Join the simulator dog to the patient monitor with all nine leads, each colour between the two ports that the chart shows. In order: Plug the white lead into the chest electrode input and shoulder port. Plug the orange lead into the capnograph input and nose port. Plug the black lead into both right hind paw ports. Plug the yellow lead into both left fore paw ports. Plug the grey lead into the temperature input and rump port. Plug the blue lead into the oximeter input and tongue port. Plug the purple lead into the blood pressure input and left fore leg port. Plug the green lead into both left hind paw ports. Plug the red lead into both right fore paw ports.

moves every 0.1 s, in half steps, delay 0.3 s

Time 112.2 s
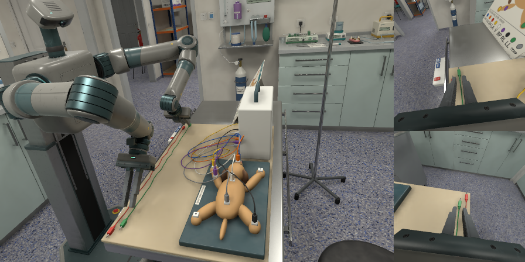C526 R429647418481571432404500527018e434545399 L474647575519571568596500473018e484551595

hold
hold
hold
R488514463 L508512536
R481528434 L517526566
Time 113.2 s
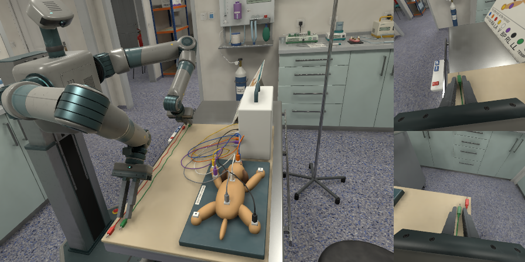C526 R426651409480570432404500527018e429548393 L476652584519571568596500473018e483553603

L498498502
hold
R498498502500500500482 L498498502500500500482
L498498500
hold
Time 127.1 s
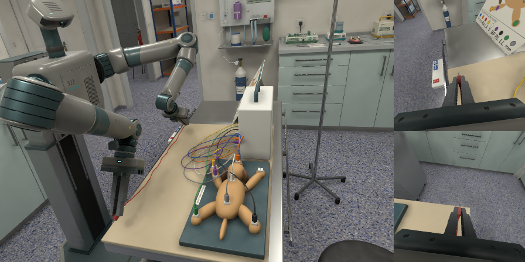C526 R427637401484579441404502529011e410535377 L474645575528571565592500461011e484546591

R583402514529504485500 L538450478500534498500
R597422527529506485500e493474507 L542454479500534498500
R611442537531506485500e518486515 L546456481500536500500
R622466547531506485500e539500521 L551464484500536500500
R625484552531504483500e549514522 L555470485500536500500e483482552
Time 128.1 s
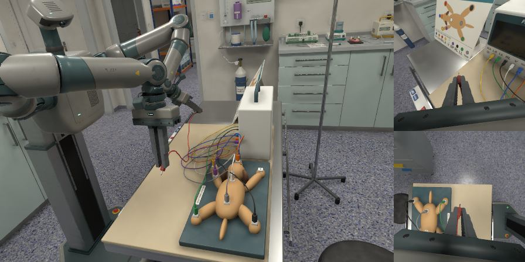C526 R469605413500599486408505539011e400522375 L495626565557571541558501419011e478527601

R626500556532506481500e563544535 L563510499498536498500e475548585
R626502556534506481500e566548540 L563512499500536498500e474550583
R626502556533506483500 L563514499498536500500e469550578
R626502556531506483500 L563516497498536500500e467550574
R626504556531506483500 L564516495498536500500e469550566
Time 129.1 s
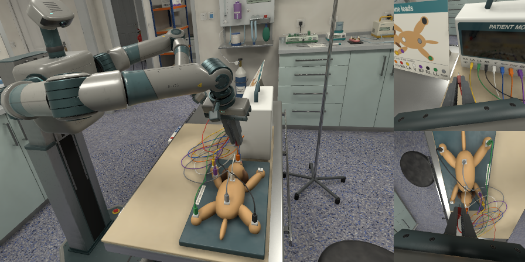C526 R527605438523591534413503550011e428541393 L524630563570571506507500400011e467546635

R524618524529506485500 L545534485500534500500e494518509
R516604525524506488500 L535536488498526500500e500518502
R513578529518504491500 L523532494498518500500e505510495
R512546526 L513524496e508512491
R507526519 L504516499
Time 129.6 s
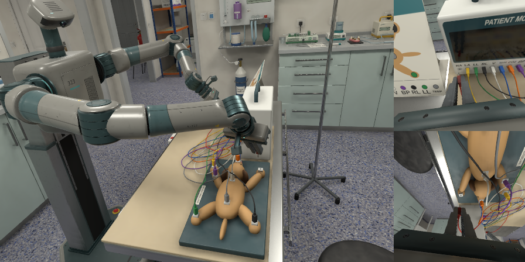C526 R543623447535577553416501554011e435563400 L537637561569571487480501402011e463553642

L500508498
hold
R496498499
hold
hold
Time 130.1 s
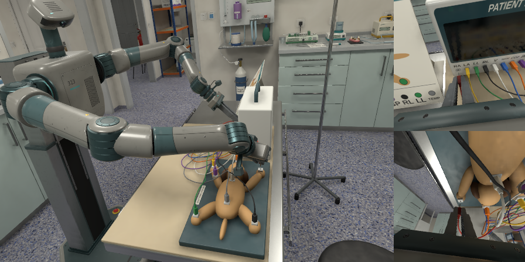C526 R546635452539571558417500555011e436573403 L541643560568571480472500404011e463555642

hold
hold
R496498497
R494498497
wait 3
R496506499505500497500 L507498497
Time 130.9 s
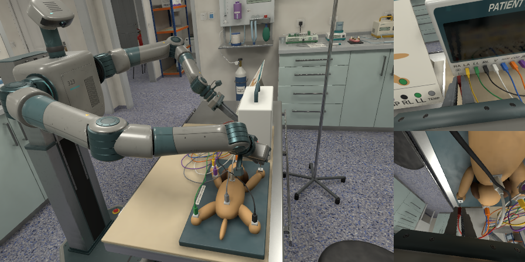C526 R546635451539572558417500556011e436573403 L541643560568571480473500404011e463555642

R496514497507500495500 L513498494
R496520497507500495500 L517498493
R498518500 L515496492
R498514502 L515496494
R496516499 L513496496
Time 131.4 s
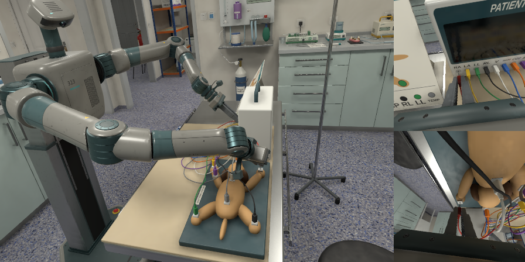C526 R546637451540569560417500555011e435575402 L543643559568571481473500404011e464555641

L511496496
hold
hold
hold
R496512499 L511496494
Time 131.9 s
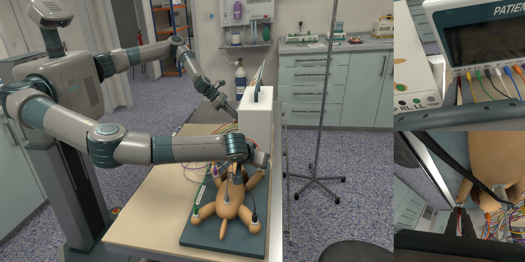C526 R546639451541568561417500555011e435578402 L545643559567571480472500404011e465555639

R494520499 L518496491
R494528499 L522496492
R496532499 L522496490
L520496491
R496522501497500504500
R496512501 L507496495
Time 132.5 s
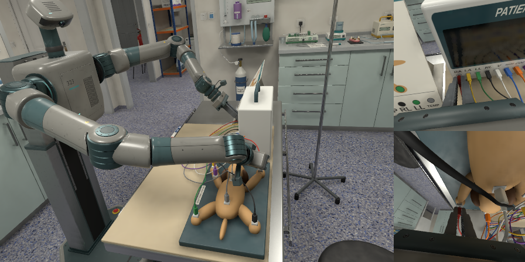C526 R546640451542567561417501556011e434580402 L547643558567572481473500404011e466554637

R496504499 L501496496
R496498499 L496496497
R494494499 L494494499
hold
L494494497
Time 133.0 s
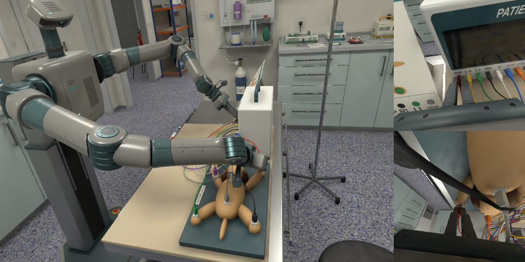C526 R546641451542567561417500556011e434580403 L547643558567571481473500404011e467555637

hold
hold
R494494497500500500510 L494494497500500500510
R494494499500500500507 L494494497500500500507
R496494499
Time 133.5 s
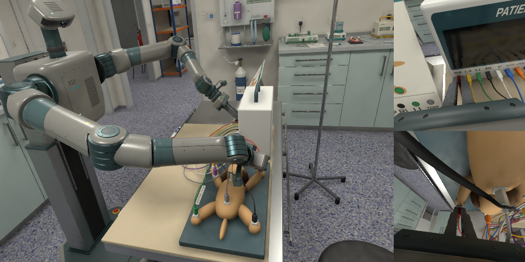C526 R546641451541568561417500556011e434579402 L547643558568571481473500404011e466555638

hold
R495490495 L493494503
R485476481 L481482505
R471456465493500503500e487462469 L466464510
R460436451484500509500e488432465 L451448512
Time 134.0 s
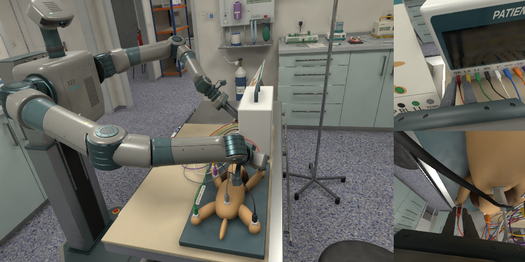C526 R546640451541568561417500556018e434579402 L547642558568571481473500404018e466555638

R454418446477500516500e494408475 L443436515
R452410445472500520500 L438430516
R452406449470500521500 L440424516
R453404452468500523500 L442422517
R453402455468500523500e511398520 L445422515
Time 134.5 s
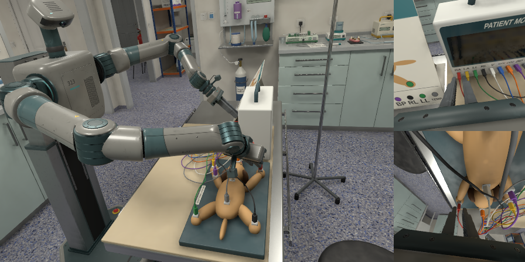C526 R540631444538575555417501556018e431568394 L539634560568571481473500404018e461551644

R454400458467500525500 L449424514
R458408462470498521500 L456434511
R465422470475498518500 L466448508e479480515
R473446477482500513500 L477466504e488484508
R482466485488500508500 L486478502e493488505
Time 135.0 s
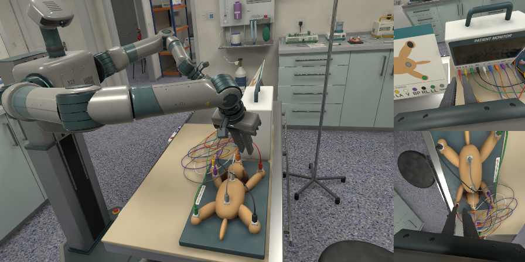C526 R530609433524591535417500556018e430545394 L527618564568571481473500404018e452545653

R490480490493500505500 L492486501
hold
L496496499
hold
hold
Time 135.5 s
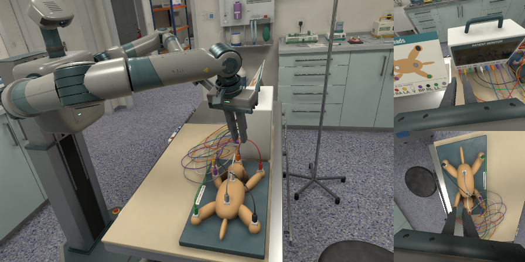C526 R525598428515596522417500556018e430535398 L522610565568571481473500404018e448543656

hold
hold
hold
hold
hold
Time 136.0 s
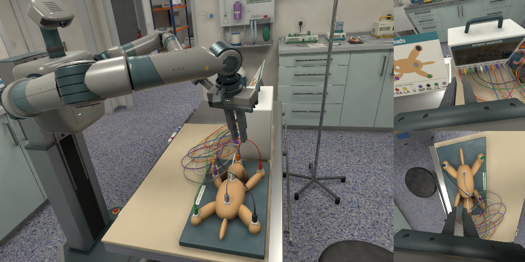C526 R525597428515596522417500556018e431535399 L522610565568571481473500404018e447542656

hold
hold
hold
hold
hold
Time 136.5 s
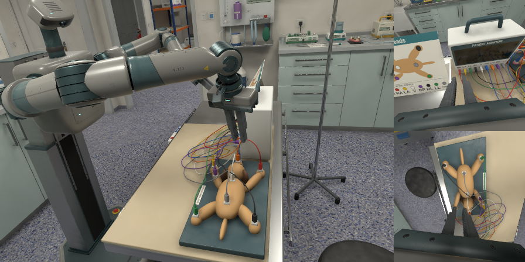C526 R525597428515596522417500556018e431535399 L522610565568571481473500404018e447542656

done
